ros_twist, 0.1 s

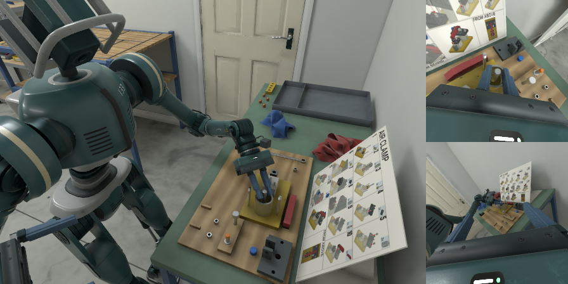R 293 -302 1149, 57 82 -7, 77 -57 -30, 110. L 523 113 957, 54 -54 -64, -71 -71 0, 23. Base. Camera 600 -424 1542, -33 73 -60, 92 39 -3

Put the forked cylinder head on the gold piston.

right_twist: {linear: {x: 0.000, y: 0.000, z: 0.000}, angular: {x: 0.00, y: 0.00, z: 0.00}}
right_gripper: {position: 0.110}
left_twist: {linear: {x: 0.001, y: 0.000, z: 0.112}, angular: {x: 0.00, y: 0.00, z: 0.00}}
left_gripper: {position: 0.028}
cmd_vel: {linear: {x: 0.000, y: 0.000}, angular: {z: 0.00}}
